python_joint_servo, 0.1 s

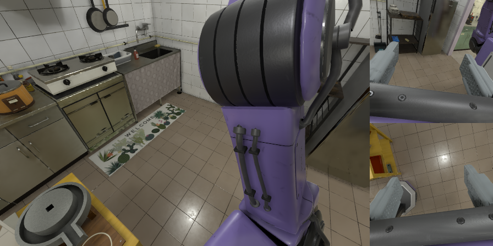R joints 159 -15 -80 73 99 -132 156, 392 -461 680, 43 1 -90, 20 -98 8, 94. L joints 140 47 44 89 55 -91 117, 485 113 563, -23 -97 -7, -97 23 6, 94. Torso joints 820. Base. Head -40 41. Camera 115 -54 744, 57 -49 -66, -65 -76 0
right.servo_j([2.767, -0.264, -1.405, 1.282, 1.736, -2.301, 2.723])
right.gripper.move(0.094)
left.servo_j([2.445, 0.824, 0.764, 1.552, 0.963, -1.581, 2.045])
left.gripper.move(0.094)
torso.move(0.820)
base.move(0.000, 0.000, 0.000)
head.move(-0.702, 0.721)

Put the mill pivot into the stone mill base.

right.servo_j([2.767, -0.263, -1.406, 1.283, 1.736, -2.301, 2.721])
left.servo_j([2.445, 0.822, 0.764, 1.552, 0.963, -1.579, 2.044])
base.move(0.007, 0.000, 0.094)
